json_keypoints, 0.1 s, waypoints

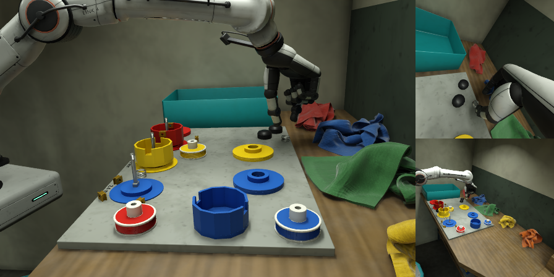R 745 437 881, 0 0 -100, 54 84 0, 22, tips 21 36 177, 21 97 178, 9 62 105, -15 57 94, -30 55 84. Base. Camera 898 -397 1095, -40 87 -30, 92 40 -5
{"arm": {"points": [745.4, 436.6, 1000.9, 734.2, 419.6, 880.9, 756.6, 454.7, 881.0], "thumb": [21.3, 36.3, 176.7], "index": [21.4, 96.7, 178.5], "middle": [9.3, 61.8, 104.9], "ring": [-14.5, 56.9, 93.7], "little": [-30.4, 55.5, 84.5]}, "base": [0.0, 0.0, 0.000]}

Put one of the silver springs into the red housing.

{"arm": {"points": [745.4, 437.8, 980.1, 734.8, 421.0, 860.0, 756.6, 455.7, 860.3], "thumb": [21.5, 36.3, 176.7], "index": [21.2, 96.4, 178.4], "middle": [9.3, 62.0, 105.2], "ring": [-14.6, 57.0, 93.9], "little": [-30.1, 55.5, 84.4]}, "base": [-0.3, -0.3, 0.000]}
